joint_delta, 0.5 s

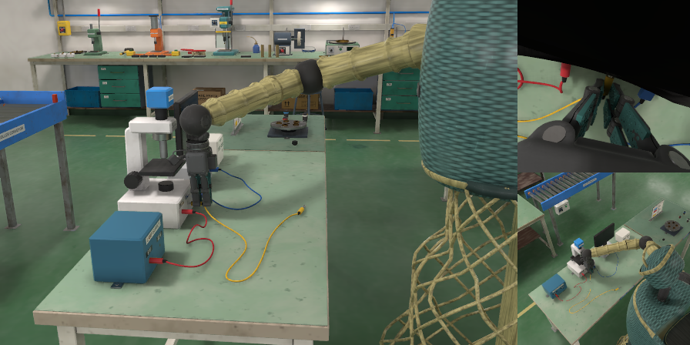R joints 72 27 92 88 -105 -85 55, 769 -19 54, -3 -1 -100, 13 -99 1, 12. Torso joints 753. Base. Camera 263 1352 598, 23 -92 -31, -97 -24 -1

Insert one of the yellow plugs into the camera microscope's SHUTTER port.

R494507506513484507506510 T501 B500500501
